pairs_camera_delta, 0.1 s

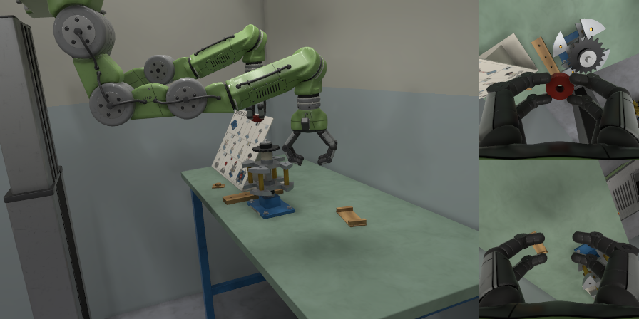R 187 12 1024, 8 96 26, -96 1 27, 38, tips 18 -27 131, 18 27 131, -18 27 131, -18 -27 131. L 59 -133 1283, 8 97 25, -14 26 -96, 24, tips 18 21 130, 18 -19 130, -18 -18 130, -18 20 130. Base. Camera 485, -8 -97 -25

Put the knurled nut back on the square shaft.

R: position x=+3 y=+3 z=-6 rotation rx=-0.3 ry=+0.6 rz=-0.2 grip=+1 thumb thumb_x=+0 thumb_y=+0 thumb_z=+0 index index_x=+0 index_y=+0 index_z=+0 middle middle_x=+0 middle_y=+0 middle_z=+0 ring ring_x=+0 ring_y=+0 ring_z=+0 | L: position x=+14 y=+11 z=-50 rotation rx=-1.6 ry=-13.4 rz=-3.6 grip=-15 thumb thumb_x=+0 thumb_y=-6 thumb_z=-3 index index_x=+1 index_y=+9 index_z=-4 middle middle_x=+1 middle_y=+9 middle_z=-4 ring ring_x=+1 ring_y=-10 ring_z=-5 | base forward=+0 left=+0 turn_left=+0.0
